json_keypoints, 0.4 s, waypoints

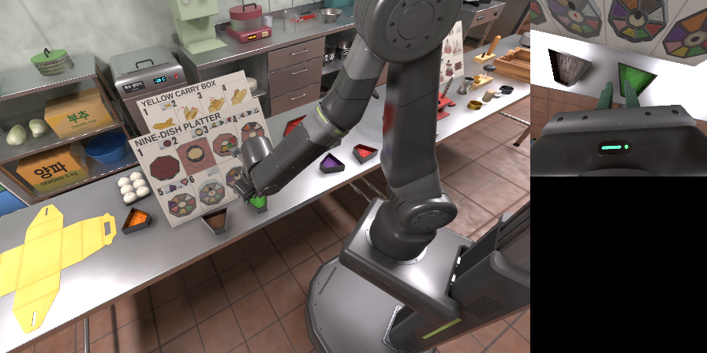R 466 177 74, 29 -3 -96, -9 -100 0, 20. Base. Camera 95 496 670, 47 -51 -72, -78 -63 -7
{"arm": {"points": [430.8, 180.2, 188.5, 467.6, 196.5, 73.7, 464.0, 156.7, 73.8]}, "base": [0.0, 0.0, 0.000]}

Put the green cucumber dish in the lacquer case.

{"arm": {"points": [441.0, 174.9, 148.3, 477.7, 191.1, 33.5, 474.1, 151.4, 33.6]}, "base": [-0.1, 0.1, 0.000]}
